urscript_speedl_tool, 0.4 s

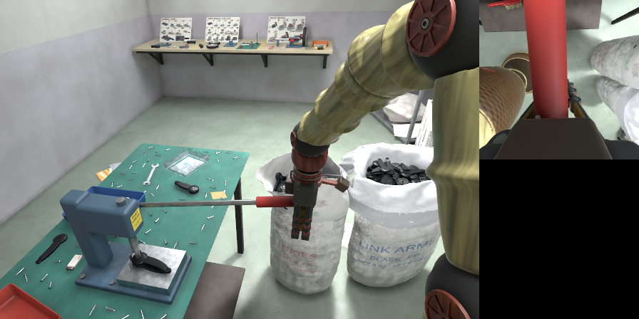R 137 580 577, 0 100 5, 22 -4 97, 17. Base. Camera 1532, -2 53 85, 100 4 0

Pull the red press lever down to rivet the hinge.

speedl(in_tool([-0.013, -0.011, 0.062, 0.03, -0.01, 0.00]), a=5)
rq_move(221)
set_base([0.000, 0.000, 0.000])
